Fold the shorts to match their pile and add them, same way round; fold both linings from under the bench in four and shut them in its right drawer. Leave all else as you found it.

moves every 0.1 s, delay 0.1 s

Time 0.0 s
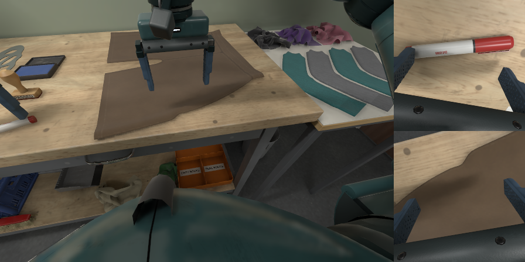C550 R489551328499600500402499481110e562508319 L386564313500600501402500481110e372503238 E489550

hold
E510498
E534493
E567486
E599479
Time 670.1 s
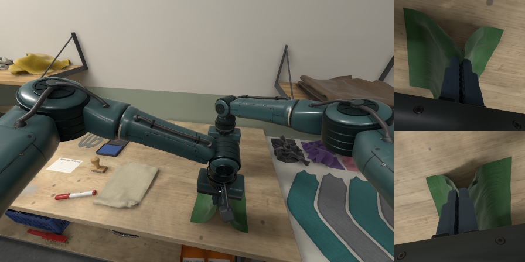C534 R523609364498600494598500479002e567538310 L513609319503599515402500521003e442530310 E500534

R497485495500508500500 L485485499500508500500
R498486494500508500500e502486499 L485485499500508500500
R498485495500508500500e501486499 L485485500500508500500
R498485495500508500500 L485486499499508501500
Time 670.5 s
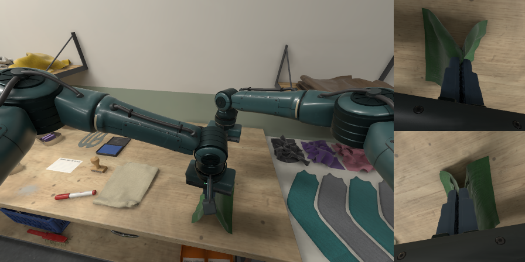C534 R521601362498600495594500467002e570532309 L506601319506599515406500533003e432525309 E500534

R498486494500509500500 L485486499499509501500
R498486495500509500500 L486485499500509500500
R497485495499508500500 L485485499500508500500
R497486495499507500500 L486487499500507500500
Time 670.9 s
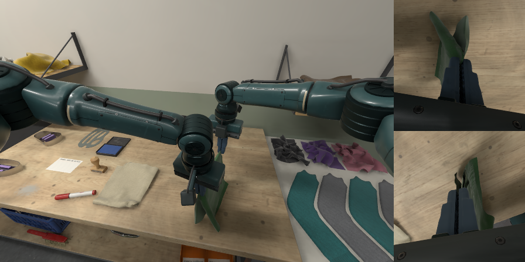C534 R520595359497600495589500455002e571528308 L499595318507599514411500545003e423522306 E500534

R499491497500505499500 L491492500500505500500
hold
R500500500500500500500
hold
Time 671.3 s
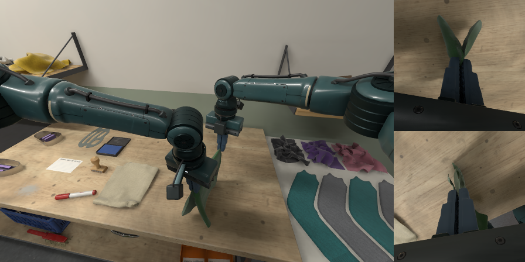C534 R520592359498600495587500451002e572527307 L497593318508599514413500549003e420521305 E500534

hold
hold
hold
hold
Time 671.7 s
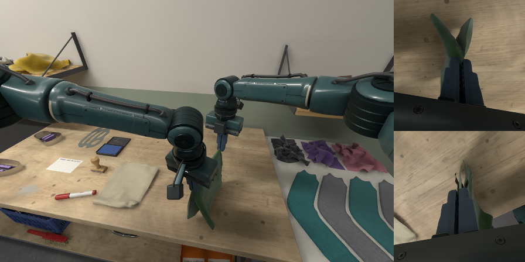C534 R520592359497600495587500451002e572527308 L497593318508599514413500549003e421521305 E500534

hold
hold
hold
hold
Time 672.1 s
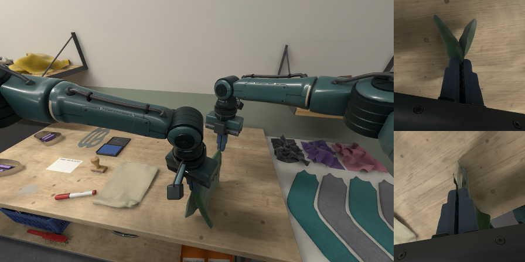C534 R520592359497600495587500451002e572527308 L497593318508599514413500549003e421521305 E500534

hold
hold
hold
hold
